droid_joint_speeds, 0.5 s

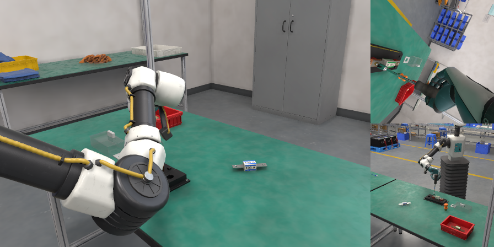R joints 20 50 100 80 -52 -108, 601 -397 231, 91 -14 -38, 10 99 -11, 25, tips 15 27 124, 20 67 125, 4 67 125, -12 66 122, -27 64 110. Torso joints 351. Base. Camera -294 -554 513, 93 6 -35, 4 -100 -4

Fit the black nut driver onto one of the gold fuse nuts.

[0.03, -0.07, -0.04, -0.07, -0.07, -0.04, 0.89, 0.000, 0.000, 0.000, 0.000, 0.000, 0.000, 0.000, 0.000, 0.000, 0.000, 0.000, 0.000, 0.000, 0.000, 0.000, 0.000, 0.000, 0.000, 0.000]
